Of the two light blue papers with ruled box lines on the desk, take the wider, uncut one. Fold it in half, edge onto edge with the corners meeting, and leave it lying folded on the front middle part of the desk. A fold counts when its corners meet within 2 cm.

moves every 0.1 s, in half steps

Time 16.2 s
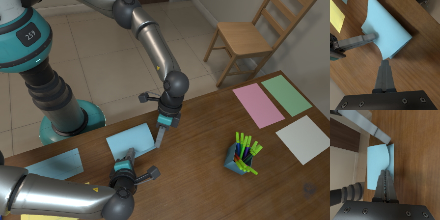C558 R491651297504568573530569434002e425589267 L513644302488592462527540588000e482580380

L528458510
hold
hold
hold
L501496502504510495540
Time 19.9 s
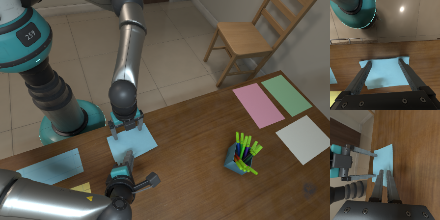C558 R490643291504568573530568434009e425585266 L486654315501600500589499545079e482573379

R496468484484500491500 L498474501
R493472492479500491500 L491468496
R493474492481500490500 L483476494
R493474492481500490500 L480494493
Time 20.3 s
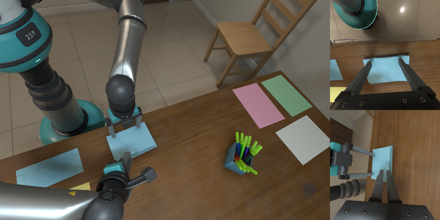C558 R489638288508576564534558426009e418579260 L484649315501600500589500546080e482570379

R492472490481500490500 L480508493500498500500
R493472492481500490500 L486520496
R495474491481500490500 L495526498
R495476491483500494500 L499524498
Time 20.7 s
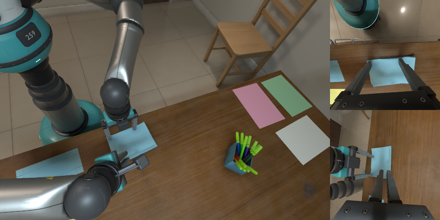C558 R487631286515585551538542418009e411573257 L481652314501600500589500546080e482572378

R494480494487500493500 L502518499
R498490496494500497500 L500516500
L498508501
L501490502
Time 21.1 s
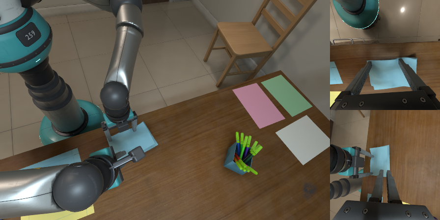C558 R486629285517587545539536415009e409571256 L481654313501600500589499546079e481573377

L504472503
L518470508
L532478517
L539494522
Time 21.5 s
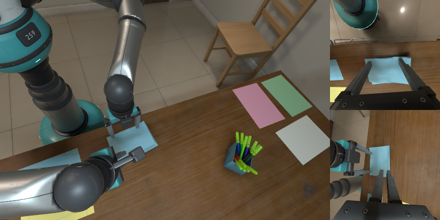C558 R487629285517587545539536415009e409571256 L485649315501600500589500546080e483570380

L538508520
L523520513
L509526504
L502524499
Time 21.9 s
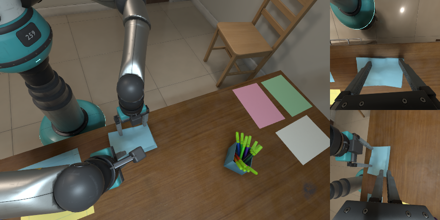C558 R487629285517587545539536415009e409571256 L490652318500600500589500546080e483572382

L500520500
hold
L498506501
hold
hold
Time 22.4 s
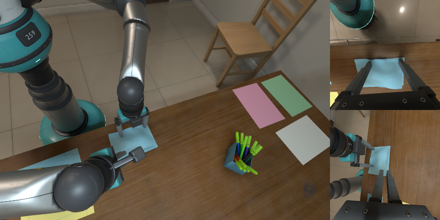C558 R486629286517587545539536415009e409571256 L490654318501600500589499546079e483573382

R500500500500500500540 L498480501
R500500500500500500540 L499452503
R500500500500500500540 L511426512
R500500500500500500540 L523416529
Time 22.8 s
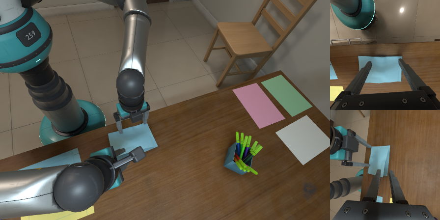C558 R486629285517587545539536415029e409571256 L491645319501600500589500546080e484568384

R500500500500500500540 L539422547
R500500500500500500540 L545438557e508462557
R500500500500500500533 L542458552e505472547
L534476541
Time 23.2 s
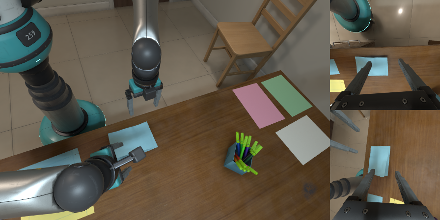C558 R486629286517587545539536415065e409571256 L500631330501600499589500546080e486560395

L519490522
L507496508
hold
hold
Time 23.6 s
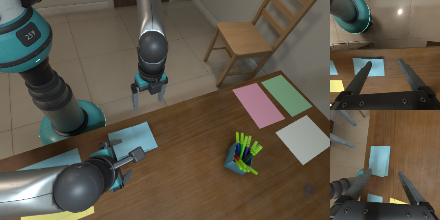C558 R486629285517587545539536415080e409571256 L502630333500600500589500546080e486560398

hold
hold
hold
hold
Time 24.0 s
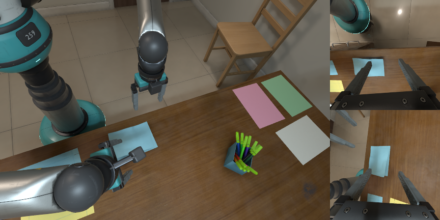C558 R486629286517587545539536415080e409571256 L502630333500600500589500546080e486560398

hold
hold
hold
hold
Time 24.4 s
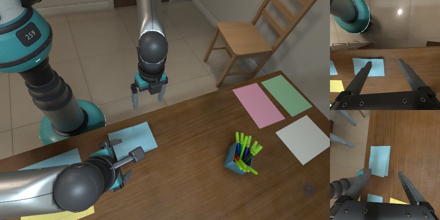C558 R486629286517587545539536415080e409571256 L502630333501600500589500546080e486560398

done
